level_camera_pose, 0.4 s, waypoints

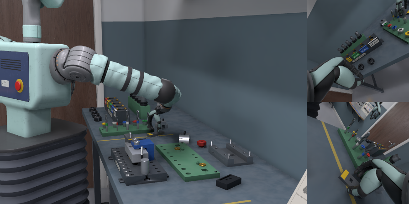R 3 469 1661, 0 100 1, -65 0 76, 36, tips 13 15 105, 20 63 106, 5 63 105. L -440 346 1904, 0 100 0, -81 0 -58, 0, tips 12 -34 103, 15 -43 105, 6 -37 57. Base. Camera 500, 0 20 98, 100 1 0
R501617665500600501435500576036t500500500i500500500m500500500 L390586726500600500419500442000t500500500i500500500m500500500 B500500500

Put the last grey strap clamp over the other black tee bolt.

R501621665500600501435500576036t500499500 Lt500497500i500502499
